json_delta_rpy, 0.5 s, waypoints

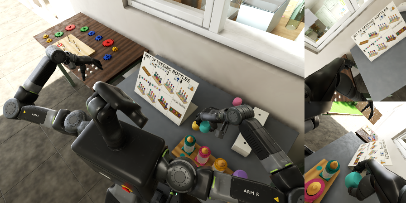R 311 -236 201, 1 0 -100, 27 96 0, 42, tips 15 19 124, 25 75 125, 5 76 125, -10 42 56, -22 42 51. L 329 433 294, 0 -1 -100, -94 34 0, 96, tips 15 12 123, 21 -106 124, 4 -106 125, -13 -107 122, -28 -104 102. Base. Camera -123 -254 974, 49 33 -81, 45 -89 -10

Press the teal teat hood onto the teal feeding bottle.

{"right": {"position": {"x": -63.5, "y": 39.8, "z": 17.3}, "rotation": {"roll": 0.3, "pitch": 0.7, "yaw": 49.6}, "grip": 0.28, "thumb": {"thumb_x": 2.6, "thumb_y": 33.1, "thumb_z": -10.2}, "index": {"index_x": -2.2, "index_y": -17.1, "index_z": -3.8}, "middle": {"middle_x": -0.1, "middle_y": -17.2, "middle_z": -5.2}, "ring": {"ring_x": -0.5, "ring_y": -0.5, "ring_z": 0.1}, "little": {"little_x": 0.7, "little_y": -0.8, "little_z": 0.8}}, "left": {"position": {"x": 0.0, "y": 0.2, "z": -0.2}}, "base": {"forward": 0.1, "left": 0.0, "turn_left": 0.0}}
